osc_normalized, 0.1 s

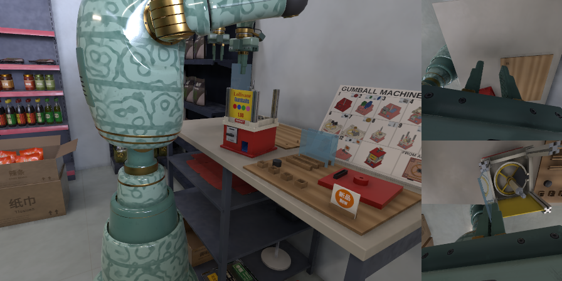R 402 -48 1129, -1 0 -100, 26 -96 0, 2. L 507 340 1187, 0 0 -100, 95 -30 0, 30. Base. Camera -174 -877 1143, 45 84 -29, 88 -47 3

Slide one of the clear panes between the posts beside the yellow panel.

[-0.001, -0.005, -0.103, 0.000, 0.000, 0.000, 1.00, 0.000, 0.000, 0.000, 0.000, 0.000, 0.000, 0.46, 0.000, 0.000, 0.000]
